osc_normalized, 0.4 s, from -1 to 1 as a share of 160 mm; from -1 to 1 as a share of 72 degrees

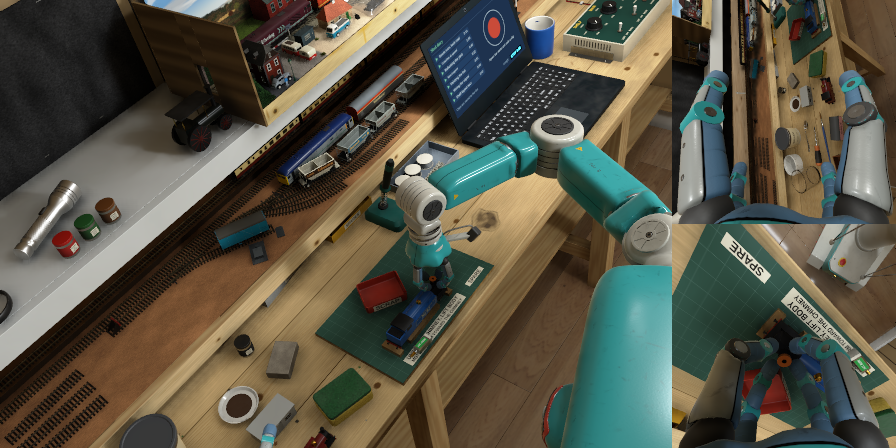R 437 -302 68, 0 1 -100, 32 95 0, 20, tips 0 -17 123, 16 0 123, 0 17 124, -16 0 123. L 446 269 347, 39 -76 -52, -91 -24 -34, 126, tips 0 73 123, 73 0 123, 0 -73 123, -73 0 123. Base. Camera 84 495 1090, 41 -60 -68, -90 -38 -20

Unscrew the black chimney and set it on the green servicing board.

[0.000, 0.000, 0.000, 0.000, 0.000, 0.000, 0.93, 0.000, 0.058, 0.001, -0.053, 0.000, 0.002, 0.000, -0.056, -0.002, 0.040, 0.000, 0.001, 0.000, 0.000, 0.000, 0.000, 0.000, 0.000, -1.00, 0.000, 0.000, 0.000, 0.000, 0.000, 0.000, 0.000, 0.000, 0.000, 0.000, 0.000, 0.000, 0.000, 0.000, 0.000]
